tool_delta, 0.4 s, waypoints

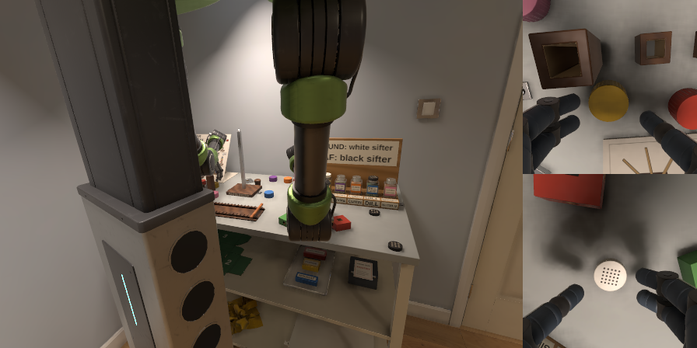R 188 429 872, 0 100 0, -90 0 -44, 50, tips 0 -34 145, 12 33 147, -12 33 146. L -296 421 1273, 0 100 0, -84 0 55, 57, tips 0 38 145, 12 -37 147, -12 -37 147. Base. Camera 478, -2 31 95, 100 6 0

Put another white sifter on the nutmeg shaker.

R500500509500500499501t500500500i500500500m500500500 L500500510500500500501t500500500i500500500m500500500 B500500500
